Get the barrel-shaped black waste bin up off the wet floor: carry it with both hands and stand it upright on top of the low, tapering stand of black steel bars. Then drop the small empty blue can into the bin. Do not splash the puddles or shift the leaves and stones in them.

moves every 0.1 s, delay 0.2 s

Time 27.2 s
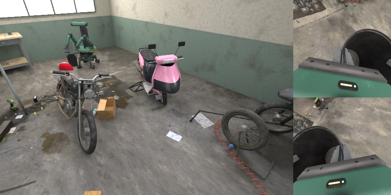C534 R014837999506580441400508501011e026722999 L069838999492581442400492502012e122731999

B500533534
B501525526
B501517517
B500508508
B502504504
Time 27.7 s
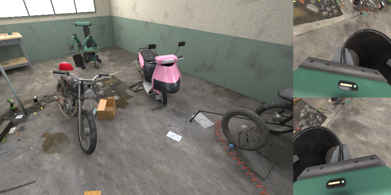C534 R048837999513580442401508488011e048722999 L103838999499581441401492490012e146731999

B507506508
B514512517
B520519526
B525525533
B530529540
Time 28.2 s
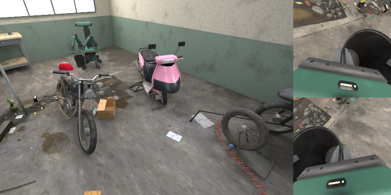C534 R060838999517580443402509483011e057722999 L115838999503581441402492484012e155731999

B535533546
B539538552
B542542557
B545544560
B546546563
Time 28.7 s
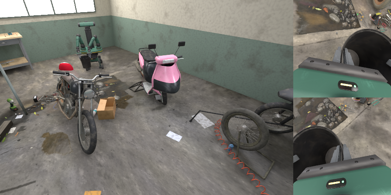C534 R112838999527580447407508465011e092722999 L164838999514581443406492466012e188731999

B547548565
B548549566
B547548565
B546546563
B544544560
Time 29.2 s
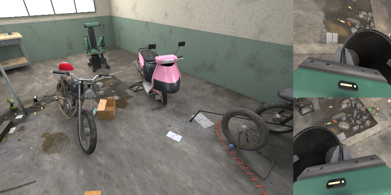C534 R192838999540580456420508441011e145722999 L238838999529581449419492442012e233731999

B542541556
B538538552
B534534547
B530529540
B525523533
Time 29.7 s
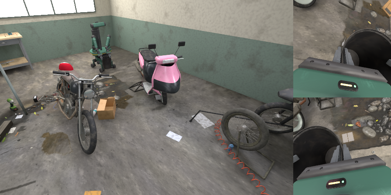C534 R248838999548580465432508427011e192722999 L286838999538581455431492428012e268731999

B519518525
B513512517
B507506509
B504503503
B510504500
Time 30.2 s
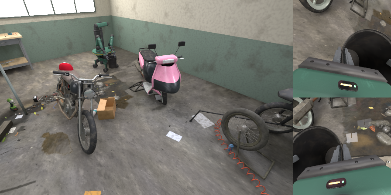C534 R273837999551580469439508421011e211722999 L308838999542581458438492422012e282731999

B522507499
B533512499
B542516499
B549518499
B555519500
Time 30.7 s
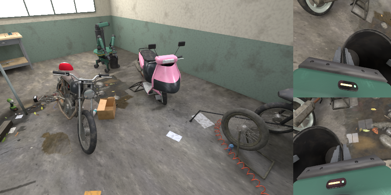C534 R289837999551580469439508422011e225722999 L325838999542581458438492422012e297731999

B558520500
B559521499
B557521499
B553519500
B547517500
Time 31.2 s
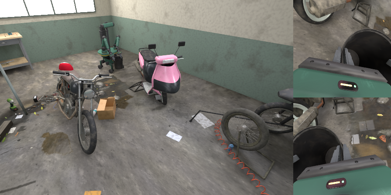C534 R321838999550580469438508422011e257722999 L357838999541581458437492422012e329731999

B540514500
B530511500
B519507500
B508503500
hold
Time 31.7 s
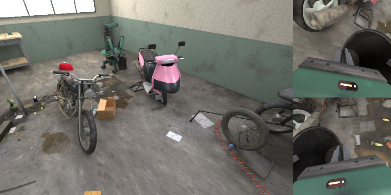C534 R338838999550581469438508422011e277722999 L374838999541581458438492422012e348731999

hold
R500498500500500500500 L500498500500500500500 B503500500
B513499500
L501499501 B526498501
B539496501
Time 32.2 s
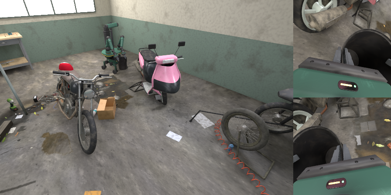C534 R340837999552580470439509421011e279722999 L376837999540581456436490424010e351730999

B550495501
B556495502
B558495502
R499496501 B556495502
B550495502
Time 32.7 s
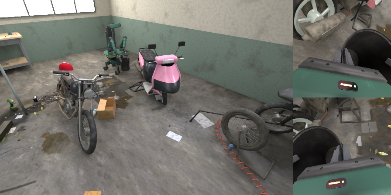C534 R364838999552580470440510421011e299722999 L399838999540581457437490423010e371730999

B540496501
B528497501
B515499501
B506498500
B508495500
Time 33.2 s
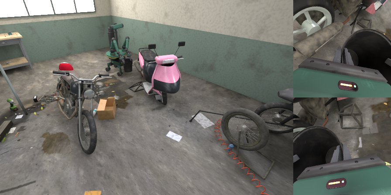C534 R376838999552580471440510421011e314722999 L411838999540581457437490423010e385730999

B517490500
B527484500
B535479500
B542476500
B548473500
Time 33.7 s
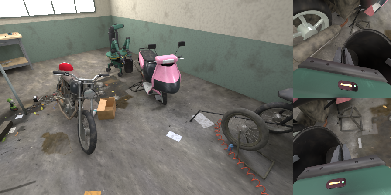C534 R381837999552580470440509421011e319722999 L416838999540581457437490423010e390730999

B552471501
B555469501
B556468500
B556468500
B555469501
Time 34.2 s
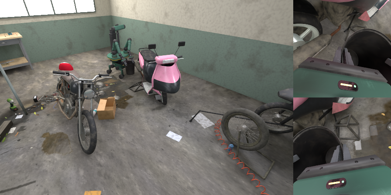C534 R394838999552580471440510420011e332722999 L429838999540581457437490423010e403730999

B553470501
B548472500
B542476500
B536481500
B528485501
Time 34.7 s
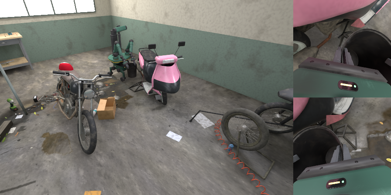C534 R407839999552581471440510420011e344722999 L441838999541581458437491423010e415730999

B518489502
B509496501
hold
hold
hold
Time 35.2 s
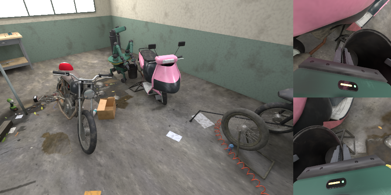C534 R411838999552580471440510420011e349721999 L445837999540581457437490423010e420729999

hold
hold
R501495499
hold
R502495500
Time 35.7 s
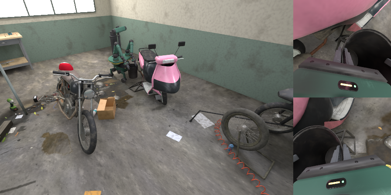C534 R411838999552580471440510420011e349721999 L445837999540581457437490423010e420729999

hold
hold
R513496488500496500500 L506498494500496500500
R525496476500492500500 L511499486500493500500
R531498468499491501500 L515501479501491500500
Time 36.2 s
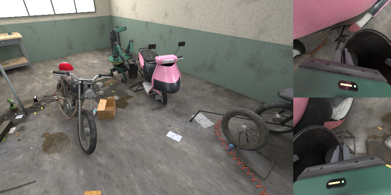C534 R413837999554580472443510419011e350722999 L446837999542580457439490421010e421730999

R534497465498490501500 L516500478500489500500
R536497464498490501500 L517499477500488500500
R537498464498490501500 L517499476500488500500
R538498464498489500500 L517499476500489500500
R538498465498489500500 L516499476500489500500
